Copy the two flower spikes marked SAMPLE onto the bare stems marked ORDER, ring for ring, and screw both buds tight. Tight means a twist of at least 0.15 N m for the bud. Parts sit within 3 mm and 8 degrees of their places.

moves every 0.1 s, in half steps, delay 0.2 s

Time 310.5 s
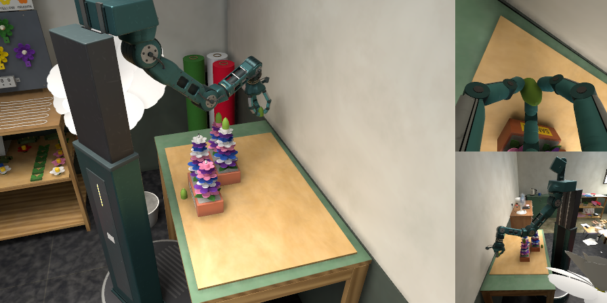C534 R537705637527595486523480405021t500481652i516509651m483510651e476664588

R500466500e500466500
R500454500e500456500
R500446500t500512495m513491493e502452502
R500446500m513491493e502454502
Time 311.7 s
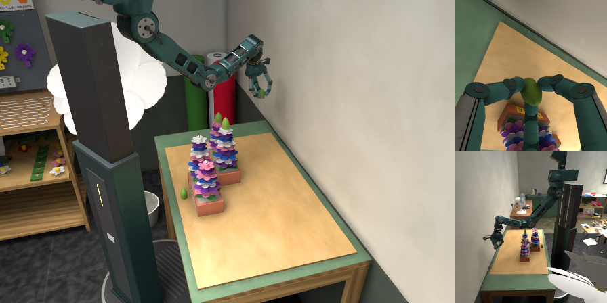C534 R537682637527595486523480405021t500481652i516509651m483510651e476642589

R498460500m513490493e498460500
R498464500m513490493e498460498
R500476500m513490493e498466498
R500490500i488492494m513490493e498482498
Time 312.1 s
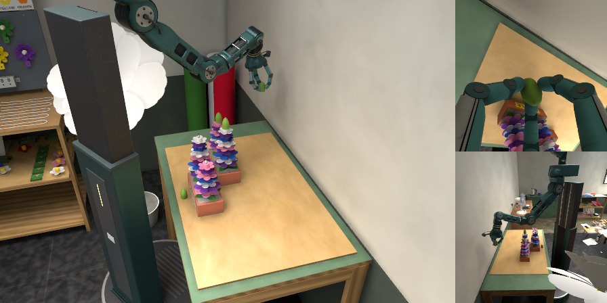C534 R537673637527595486523480405021t500482652i516509651m483510651e476633589

Ri488492494m513490493
Ri488492494m513490493
Ri488492494m513490493
Ri488492494m513490493
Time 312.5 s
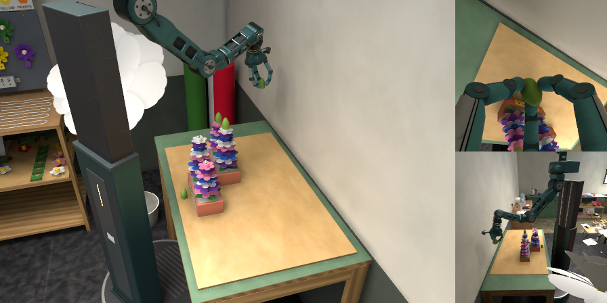C534 R537670637527595486523480405021t500482652i516509651m483510651e476629588

Ri488492494m513490493
Ri488492494m513490493 B495500500
Ri488492494m513490493 B486500500
Ri488492494m513490493 B475500500
Ri488492494m513490493 B465500500
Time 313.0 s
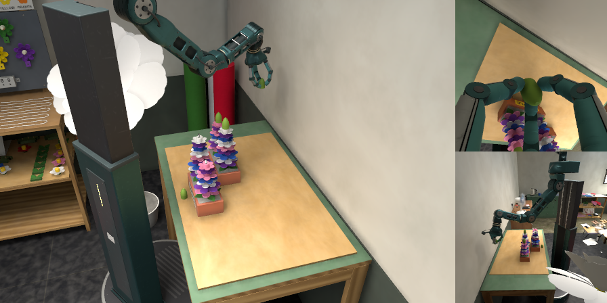C534 R537670637527595486523480405021t500482652i516509651m483510651e475629588

Ri488492494m513490493 B456500499
Ri488492494m513490493 B449500499
Ri488492494m513490493 B443500499
Ri488492494m513490493 B437500500
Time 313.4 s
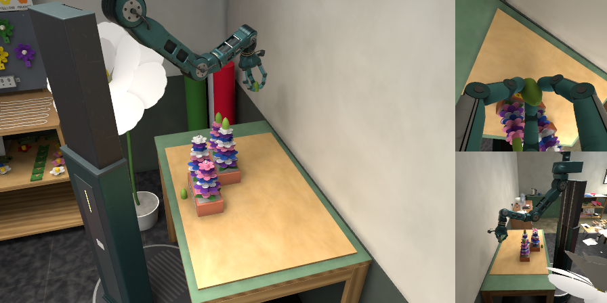C534 R528670627527595486523479405021t500482652i516509651m483510651e466629578

Ri488492494m513490493 B433500500
R498498498i488492494m513490493 B430500499
Ri488492494m513490493 B428500499
Ri488492494m513490493 B427500499
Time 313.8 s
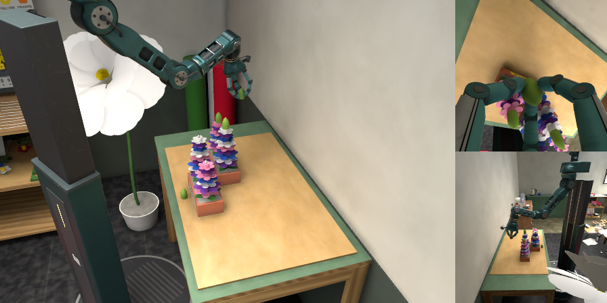C534 R511670608527595486523480405021t500482652i516509651m483510651e449629560

Ri488492494m513490493 B429500499
Ri488492494m513490493 B432500499
Ri488492494m513490493 B437500499
Ri488492494m513490493 B442500500
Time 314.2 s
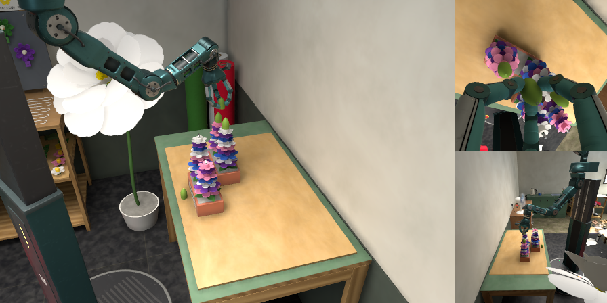C534 R490670585527595486523480405021t500482652i516509651m483510651e429629537

Ri488492494m513490493 B449500500
Ri488492494m513490493 B456500500
Ri488492494m513490493 B465500499
Ri488492494m513490493 B474500500
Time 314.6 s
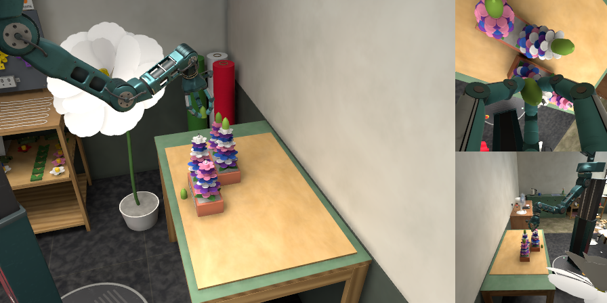C534 R473670567527595486523480405021t500482652i516509651m483510651e412629519

Ri488492494m513490493 B485500500
Ri488492494m513490493
Ri488492494m513490493
Ri488492494m513490493
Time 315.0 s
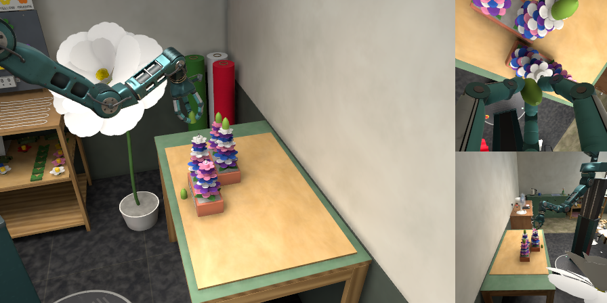C534 R465669558527595486523480405021t500482652i516509651m483510651e404629511

Ri488492494m513490493
Ri488492494m513490493
Ri488492494m513490493
Ri488492494m513490493
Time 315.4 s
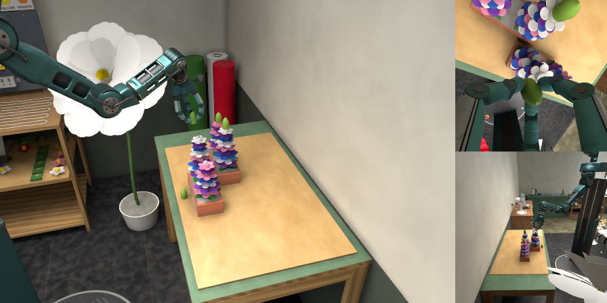C534 R466670560527595486523479405021t500482652i516509651m483510651e404629511

Ri488492494m513490493
Ri488492494m513490493
Ri488492494m513490493
Ri488492494m513490493
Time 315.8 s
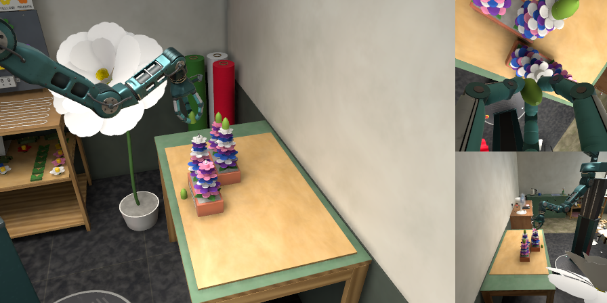C534 R465670559527595486523480405021t500482652i516509651m483510651e404629511

R503492486500494500500i488492494m513490493
R511480467500482500500i488492494m513490493
R521478437500470498500i488492494m513490493
R529484408500462498500i488492494m513490493
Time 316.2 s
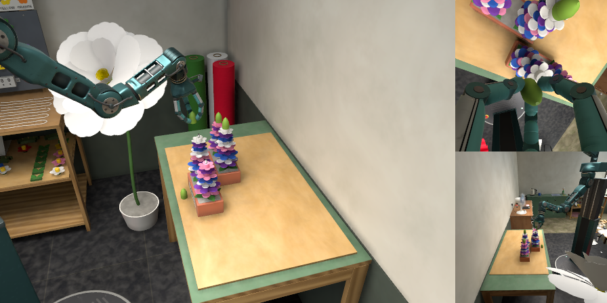C534 R466670559527595486523480405021t500482652i516509651m483510651e404629511

R535506389500460500500i488492494m513490493
R540528382500462500500i488492494m513490493
R537550389500468502500i488492494m513489493
R529564406500476502500i488492494m513489493
